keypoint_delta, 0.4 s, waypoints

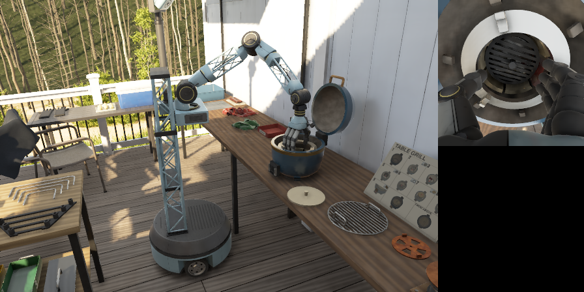R 427 714 1690, 0 100 -1, -82 -1 -58, 110, tips 0 -62 175, 30 71 178, 0 71 178, -30 71 178. Base. Camera 894, -2 38 92, 100 5 0

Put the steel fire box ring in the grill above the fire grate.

R501540504530500521469500478t500460489i500519495m500500500r500537487 B500500500
